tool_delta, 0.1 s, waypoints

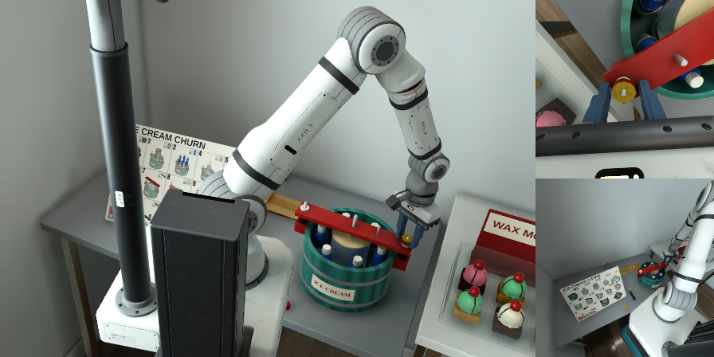R 398 899 1000, 0 100 0, -61 0 79, 36. Base. Camera 1852, 4 59 80, 100 -6 0

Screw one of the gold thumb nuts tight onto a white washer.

R500500500499500423501 B500500500
